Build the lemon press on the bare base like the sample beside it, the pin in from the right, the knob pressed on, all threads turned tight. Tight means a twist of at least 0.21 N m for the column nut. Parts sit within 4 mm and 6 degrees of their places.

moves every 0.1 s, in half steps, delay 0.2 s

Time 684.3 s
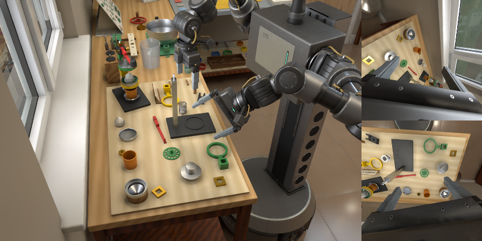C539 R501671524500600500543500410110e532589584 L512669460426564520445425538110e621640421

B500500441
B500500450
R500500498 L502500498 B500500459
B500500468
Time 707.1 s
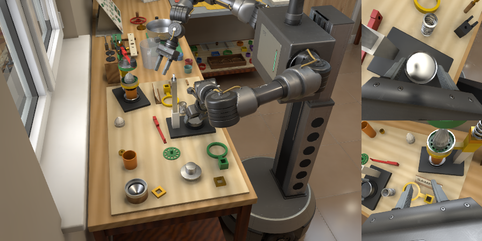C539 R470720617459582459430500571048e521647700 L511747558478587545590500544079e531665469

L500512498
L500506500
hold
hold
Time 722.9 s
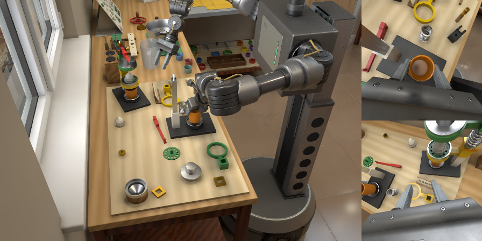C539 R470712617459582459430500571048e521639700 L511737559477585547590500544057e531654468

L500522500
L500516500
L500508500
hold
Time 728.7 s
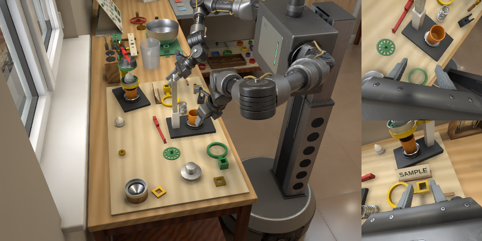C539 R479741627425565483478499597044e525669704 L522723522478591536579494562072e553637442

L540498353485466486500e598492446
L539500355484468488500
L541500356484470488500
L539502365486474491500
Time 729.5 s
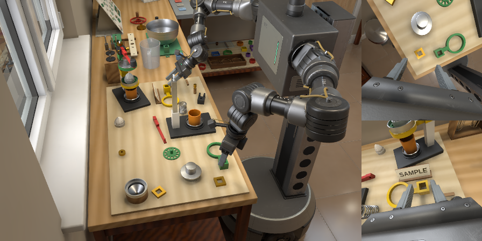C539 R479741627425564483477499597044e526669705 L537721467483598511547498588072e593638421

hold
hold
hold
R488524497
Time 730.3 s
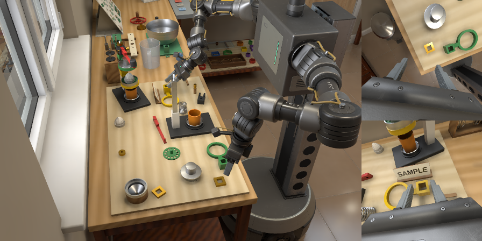C539 R477745626425564483478500598044e526673704 L540722459484598508543500590072e598640419

R496508499
hold
hold
R500500500500498500482
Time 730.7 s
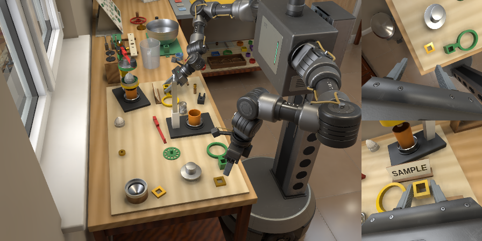C539 R475751626425564483478500598044e526677702 L539722459484598508543500590072e598640419

hold
hold
hold
R502496500
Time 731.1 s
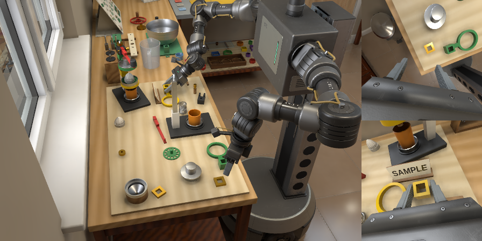C539 R475751626425564482477500597037e526677702 L539722459484598508543500590072e598640419

R509474498500498498500
R515448489500494498500e489456502
R519422463503484495500e463420483 Le499492504
R519410443506472491500e448398459
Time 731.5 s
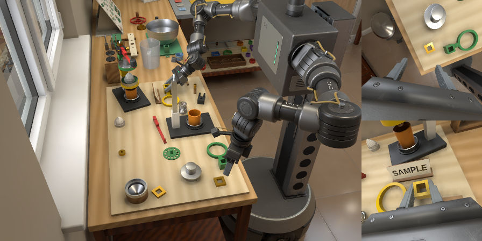C539 R475750626426564482477500597034e526676703 L539722459484598508543500590072e598640419

R518400428509460488500e448384451
R518398420511452486500
R518394414509444488500
R518394410507440489500
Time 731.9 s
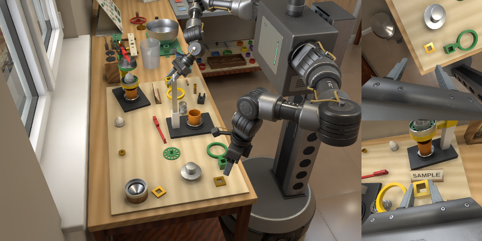C539 R479733616433569471459499591034e518658697 L539722459484598508543500590072e598639420

R519392406504434491500
R518394404502432492500e494432472
R518396402497430495500e493444468
R517394397493430496500e490452465
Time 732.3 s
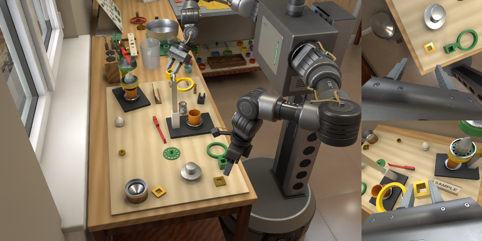C539 R483712598455575452426498568034e514640691 L539722459484598507543500590072e598639420

R518394395488432499500e484460451
R517398397485438501500
R518404395485442503500
R515414399485450503500
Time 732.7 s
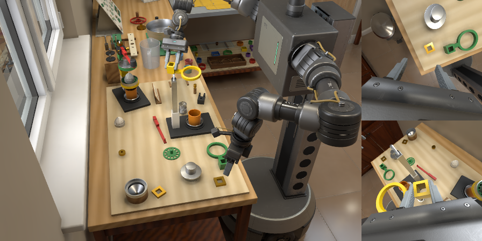C539 R487689575488573433402502521034e511628680 L539722459484598507543500590072e598639420

R513436409485460503500
R511458425487472501500
R508488448492484500500
R506504466496490501500
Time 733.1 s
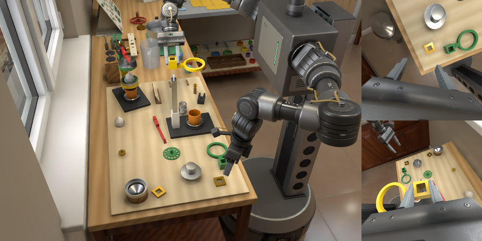C539 R489675558508567426400501490034e507625669 L539722459484598508543500590072e598639420

R504516484
R501516496
hold
hold
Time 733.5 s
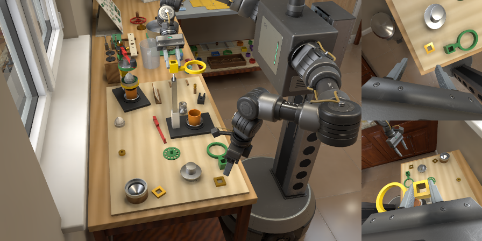C539 R490674550514565425402500481034e505627662 L539722459484598508543500590072e598639420

R500500500
R500500500
hold
R500506500498500498500
R502524500
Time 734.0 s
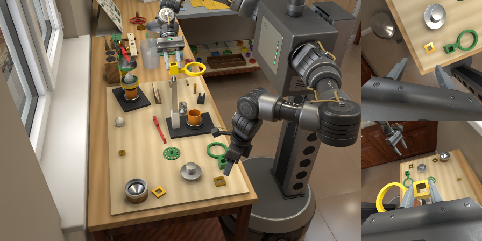C539 R490676550514565425402500482034e505628662 L539722459484598508543500590072e598639420

R502538500498500498500e495520503
R500542500
R500538500
R500530500
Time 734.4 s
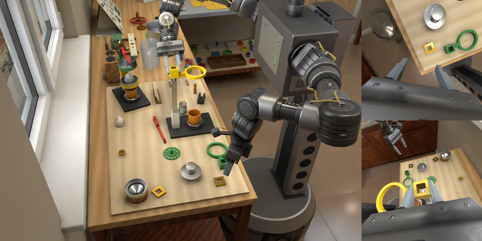C539 R490681550515564424402501482034e504630662 L539722459484598508543500590072e598639420

R502528500
R502534502
R500552500
R500570500
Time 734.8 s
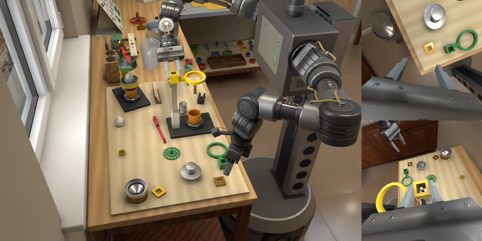C539 R490688550514564424402500482034e503634662 L539721459484598508543500590072e598639420

R500586500
R500596500
R500598500
R500588500
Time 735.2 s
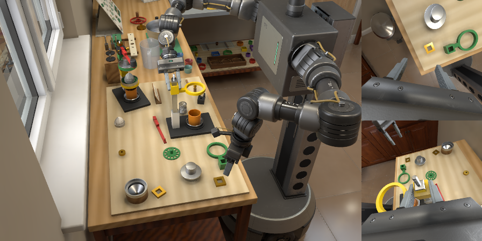C539 R490703549515564425402501481034e502643661 L539722459484598508543500590072e598639420

R502576500e498544491
R502558500e499534494
R502542500e499524494
R500530500e501518496
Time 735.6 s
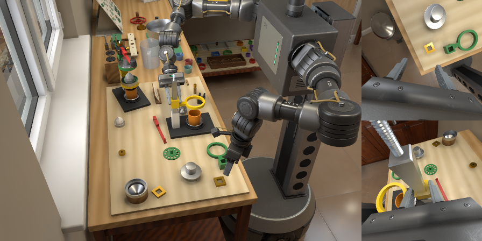C539 R490721549515564424402501482034e500656659 L539722459484598508543500590072e598639420

R500520500e501508496
hold
hold
hold
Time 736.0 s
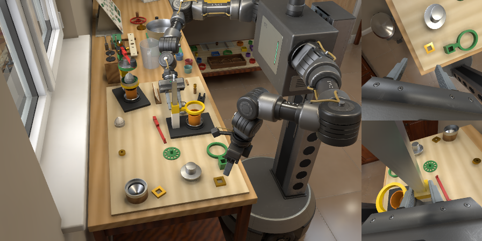C539 R490726549515564424402501482034e500658658 L539722459484598507543500590072e598639420

hold
R500500502500500500515 L471494500500496502536
L438490500499492504500
R500500502 L404492499500486508500
R499498506 L382500498500480510500
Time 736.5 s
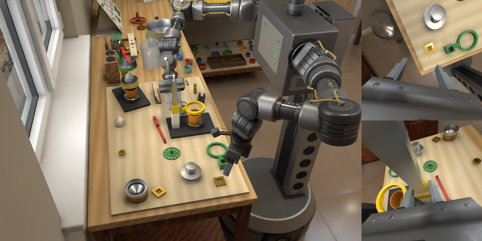C539 R490726549514564424402500482035e500658658 L538721459483598507542500591072e597638420

R496484520 L366506496499476514500
R494468537 L361512497500474516500e412498537
R487454565502506498500 L359516497501472521500e417504539
R480450590509516498500 L361520497501470521500
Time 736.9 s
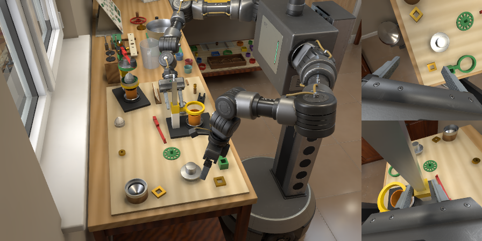C539 R490725551514564424402500482049e501657660 L516721459477597505530503595108e581636425

R469458610517532496500 L362526495501470521500
R464478623522548493500 L364532496503470521500
R459496626525562491500e539460581 L366540494504472519500
R457506626524568493500e538466568 L374544494504476519500
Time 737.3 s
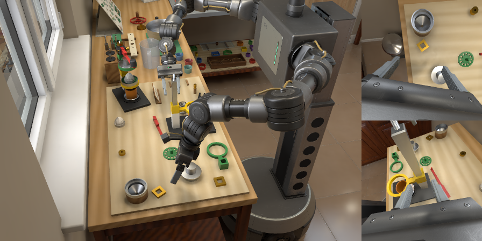C539 R486716567507568427400502493049e505649674 L488725458464593500511504599108e564638433

R457514628522570495500e537476562 L392548496502480517500
R457518628517570498500e535488553 L417548495503484513500
R461520618514562501500 L446538496502490509500
R466518603510550502500 L470526497
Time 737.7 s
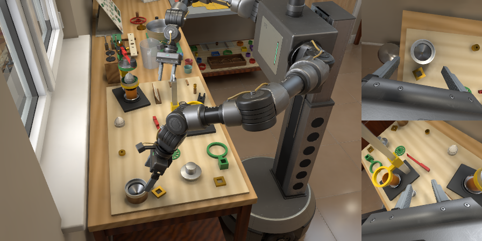C539 R478716593480579441408505538049e513643689 L463734457454589496493501600108e549648444

R476514577505534503500 L486512497499498504500
R484508552503520503500
R492504525502510500500
hold
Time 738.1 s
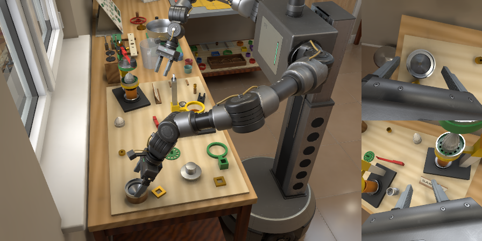C539 R471720614461582457427501568049e519643698 L455740457451587494489500599108e544653449

hold
hold
hold
L498514502500500500494
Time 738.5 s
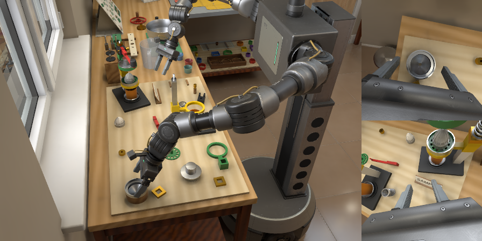C539 R470720617459582460430500571049e520644700 L455740457450586494488500599108e544653449

L494528501
L492534500
L492524498
L496514499
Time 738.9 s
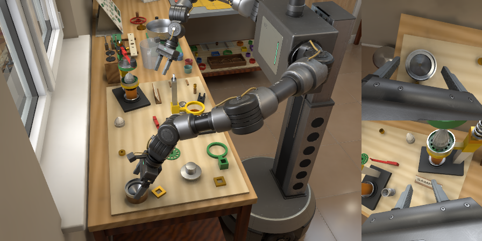C539 R470720617459582460430500571049e520644700 L454743457450587494488500599102e544655450

L500504500
hold
hold
hold
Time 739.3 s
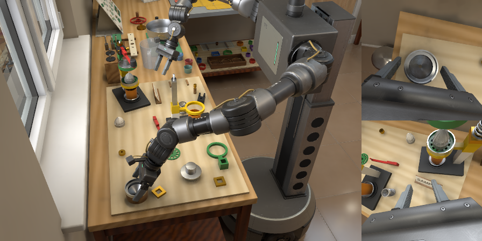C539 R470720617459582460430500571049e520644700 L453746457450587494488500599102e543658451

hold
hold
L500498500500500500477
hold
L500500500
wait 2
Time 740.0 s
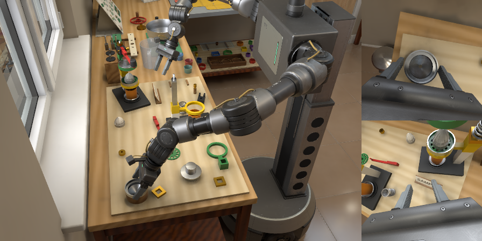C539 R470720617459582460430500571049e520644700 L453746457450587494488500599083e543658451

hold
L500486500500500500494
L500458500
L509428516500504498500
L527412545500510498500e516432483
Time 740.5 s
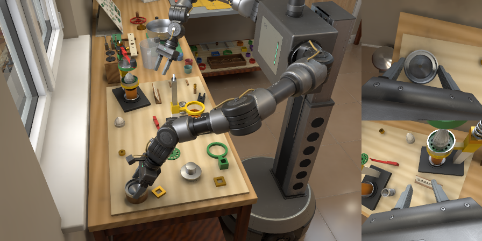C539 R470720617459582460430500571049e520644700 L453744457450587494488500599083e543657451

L546414578499518496500
L559428602499526496500
L566444616499530494500
L569454622501534494500
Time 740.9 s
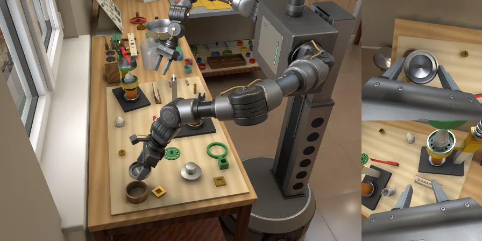C539 R470720617459582460430500571049e520644700 L459728467451587498497501600083e546646448

L572460625501538494500
L574462627501540496500
L575466628500542498500e494466515
L575470630500542498500e486468524
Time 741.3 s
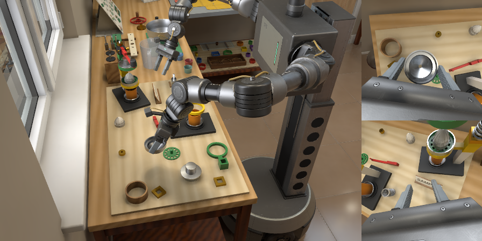C539 R470720617459582460430500571049e520644700 L474718494455589510524501597083e548636447

L573474629502542498500e481472530
L575476630502542500500e475480537
L575480630504540501500e472480543
L577486630504538501500
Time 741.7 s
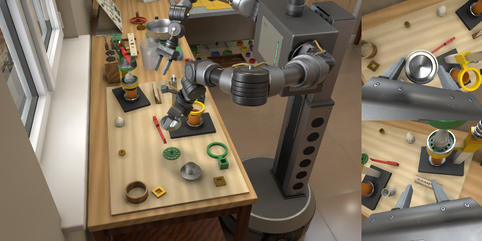C539 R470720617459582460430500571049e520644700 L489712520460589523550500586083e545630453

L575494630503534503500
L574502627503532503500
L565514611503526503500
L551526583503518503500e463514563
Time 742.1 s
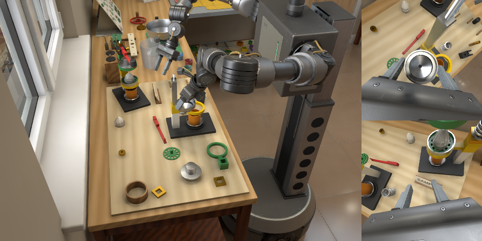C539 R470720617459582460430500571049e520644700 L502711542464588532568500574083e539628461

L531534552502510502500
L514538522502506500500
L503532505
L500524498
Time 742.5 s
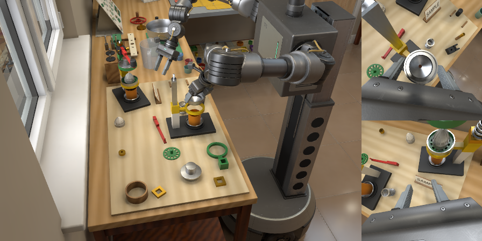C539 R470720617459582460430500571049e520644700 L511716558467587537576500565083e531630474

L500514498
hold
hold
hold
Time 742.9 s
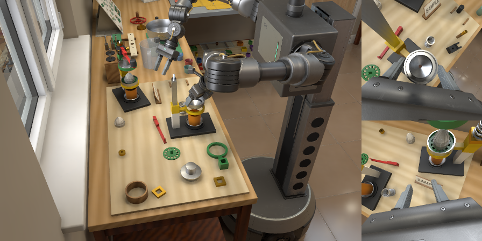C539 R470720617459582460430500571049e520644700 L511721557468586538576500565083e530636474

hold
L500504498500500502500
L500510500499500504500
L500518500
L500522500
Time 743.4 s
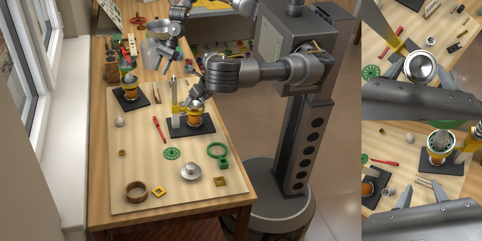C539 R470720617459582460430500571049e520644700 L511721557467586538576501565083e530636474

L500522500
L500520500
L500512500
hold
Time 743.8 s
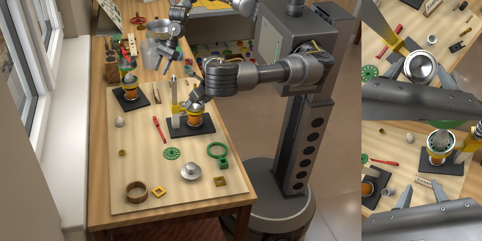C539 R470720617459582460430500571049e520644700 L511726557466586538576501565083e529640474

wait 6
L502502500500500500515
hold
L500500500
L500500500
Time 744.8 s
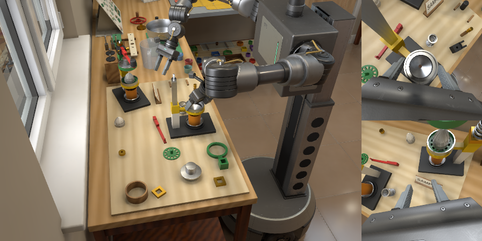C539 R470720617459582460430500571049e520644700 L511727557466586538576502565083e529641474

hold
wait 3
L503488497
L508466494
L503444476498496498500
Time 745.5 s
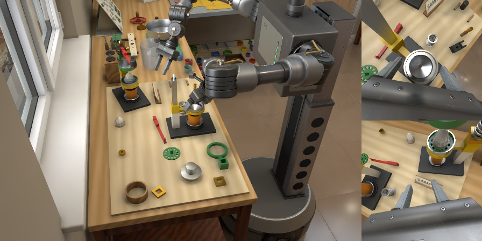C539 R470720617459582460430500571049e520644700 L511727557466586538576502565098e529641474

L490430446497492495500e536428461
L470438417496486491500
L450462396495480487500
L438496385491474484500
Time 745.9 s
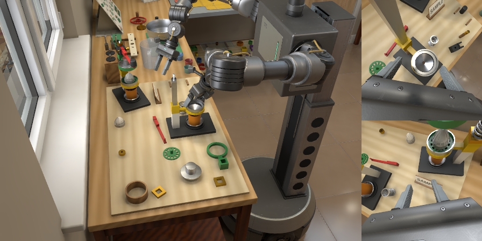C539 R470720617459582460430500571049e520644700 L510715551466587536574501568098e532632470

L434526386491472486500
L435552397491472486500
L441576409489470485500e493538494
L450592423489472487500e481548510
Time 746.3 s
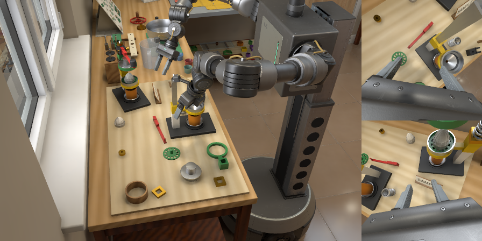C539 R470720617459582460430500571049e520644700 L497717526471592524559497581098e541631457

L460604440490474491500e476558517
L471602456491478494500
L480586473493484494500
L489564487497490497500
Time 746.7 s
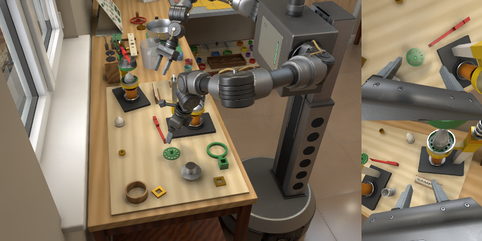C539 R470720617459582460430500571049e520644700 L488734514475596514544499590098e538639458

L495538497498494500500
L498518500
L500506500
hold
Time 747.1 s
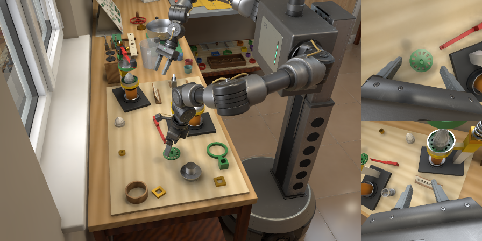C539 R470720617459582460430500571049e520643700 L486746511476597510538500592098e535648461

hold
L500516502500498500460
L497530503500498500460
L497534503500500500460
L496526501500500500460
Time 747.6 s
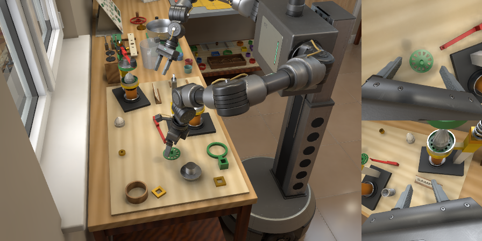C539 R470720617459582460430500571049e520643700 L486747511476597510538500593098e535649461

L498514502500500500460
L500504500500500500469
hold
hold
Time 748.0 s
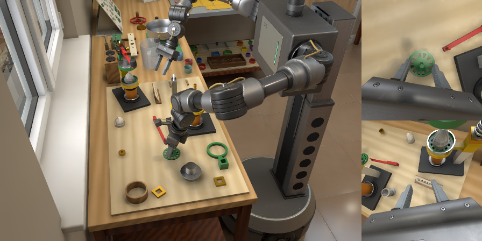C539 R470720617459582460430500571049e520643700 L485753511476597510538500593047e534653463

L500500500
hold
hold
L500500500500500500478
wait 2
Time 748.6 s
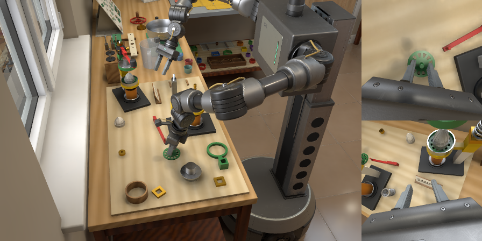C539 R470720617459582460430500571049e520643700 L485753511476597510538500593030e534653463

hold
hold
L502500500500500500497
L502484502500500500497
L503456505500502500497
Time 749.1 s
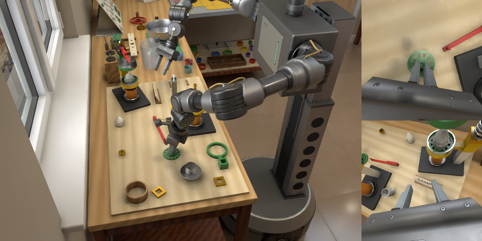C539 R470720617459582460430500571049e520643700 L485753511476597510538500593011e534653463

L507420514500508502500e504438499
L518394531500516502500
L529382552498524500500
L541384571498528500500
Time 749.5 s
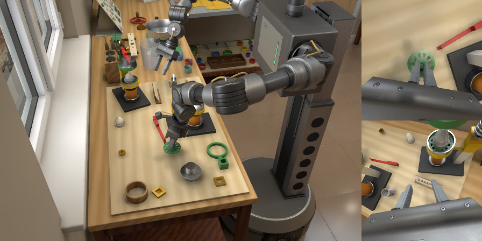C539 R470720617459582460430500571049e520644700 L487739514476596511543500591011e535643462

L552400588500532500500
L559418602500532500500
L563440611500532500500
L566460616500530500500e478456579
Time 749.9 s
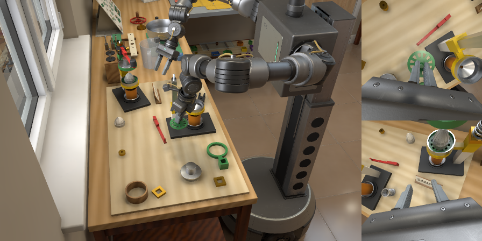C539 R470720617459582460430500571049e520644700 L495721528478596515558501581011e535631466

L563484609500526500500e474476578
L551504590500518500500e475492574
L535520561500512500500
L520526537502508500500
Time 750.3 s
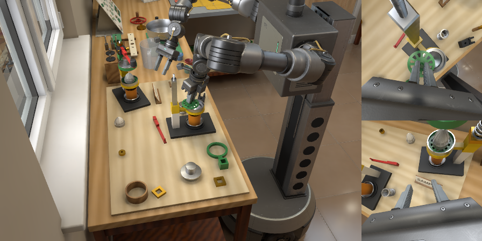C539 R470720617459582460430500571049e520644700 L508714550480596518572502569011e531623480

L512526519
L505520507
L502514500
hold
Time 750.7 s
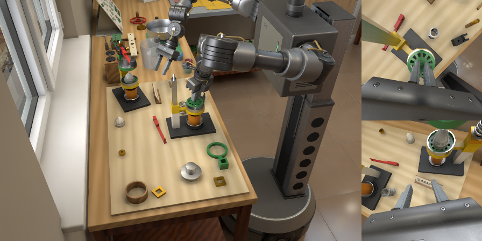C539 R470720617459582460430500571049e520644700 L512719557481596519576502565011e528626488

hold
hold
L500502500
L500504500498500500500
L500510500
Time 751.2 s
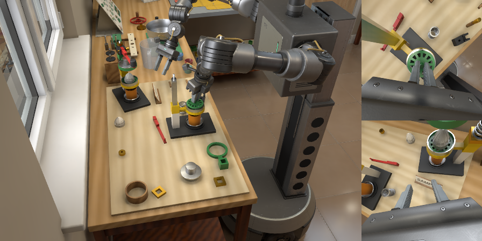C539 R470720617459582460430500571049e520644700 L512720557481596519576502565011e527627488

L500514500
L500518500
L500516500
L500510500
